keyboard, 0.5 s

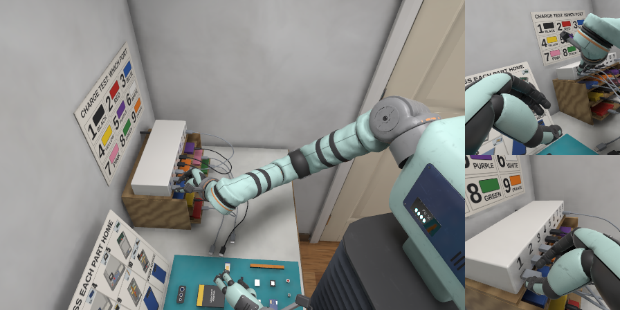R -156 673 541, -78 62 7, 5 -5 100, 8, tips 13 25 104, 13 54 105, 5 36 62. L 4 667 264, -16 69 70, 84 47 -26, 26, tips 13 -20 104, 18 -58 105, 4 -58 105. Base. Camera 875, 0 71 70, 100 0 0

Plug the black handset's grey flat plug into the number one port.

R> f1 w2 k1 q1 l4
